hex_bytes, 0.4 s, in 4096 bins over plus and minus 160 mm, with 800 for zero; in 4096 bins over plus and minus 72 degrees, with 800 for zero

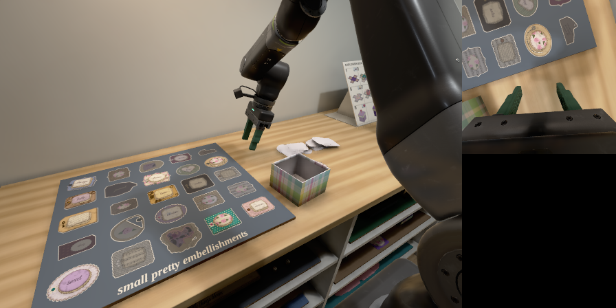R 57 328 669, -30 95 -5, -25 -3 97, 65. Base. Camera 403, -1 49 87, 100 1 0

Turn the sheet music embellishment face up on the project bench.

2928BC61C7D28BA839695800800800
